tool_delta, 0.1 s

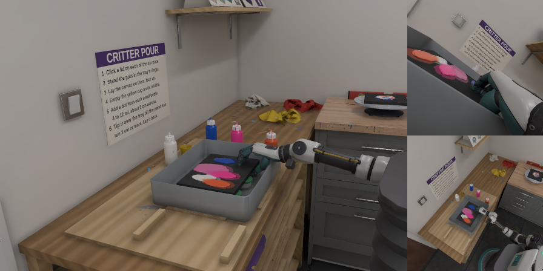R 129 508 1142, -59 76 28, -68 -65 33, 38, tips 15 19 124, 21 71 125, 4 73 125, -12 69 121, -28 70 109. Base. Camera 568, -1 32 95, 100 4 0

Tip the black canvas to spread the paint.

R500501504501500500506t501497500i500505500m500505500r500505500l500505500 B500500500
